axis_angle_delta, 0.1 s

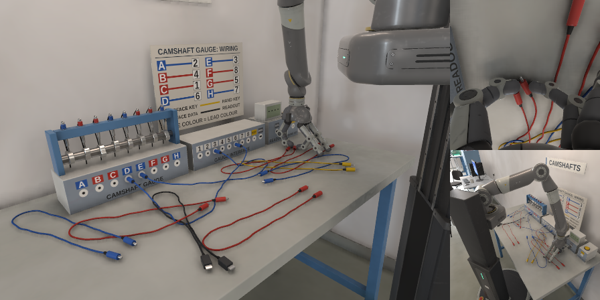R 265 -487 857, 0 0 -100, -88 48 0, 14, tips 0 -20 158, 30 125 157, 0 17 160, -30 124 157. Base. Camera 230 698 1255, 25 -91 -33, -97 -25 -4

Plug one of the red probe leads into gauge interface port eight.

gripper: 0.5; thumb: 0.0 0.4 0.0; index: 0.0 0.0 0.0; middle: 0.0 -0.6 0.0; ring: 0.0 0.0 0.0
base: 0.0 0.0 0.0
